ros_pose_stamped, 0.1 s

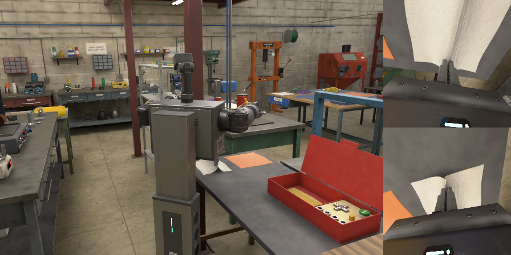R 425 -26 52, 3 2 -100, -65 76 0, 2. L 563 94 52, 3 2 -100, -65 76 0, 3. Base. Camera -1331 -624 773, 89 39 -25, 39 -92 -3
right_pose: {position: {x: 0.4254, y: -0.0262, z: 0.0518}, orientation: {x: -0.346, y: 0.938, z: 0.006, w: 0.016}}
right_gripper: {position: 0.0024}
left_pose: {position: {x: 0.5628, y: 0.0941, z: 0.0517}, orientation: {x: -0.349, y: 0.937, z: 0.006, w: 0.018}}
left_gripper: {position: 0.0026}
base: {forward: 0.0000, left: 0.0000, turn_left: 0.000}

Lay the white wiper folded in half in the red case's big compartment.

right_pose: {position: {x: 0.4265, y: -0.0307, z: 0.0832}, orientation: {x: -0.357, y: 0.934, z: 0.005, w: 0.013}}
right_gripper: {position: 0.0042}
left_pose: {position: {x: 0.5604, y: 0.0920, z: 0.0831}, orientation: {x: -0.359, y: 0.933, z: 0.006, w: 0.018}}
left_gripper: {position: 0.0055}
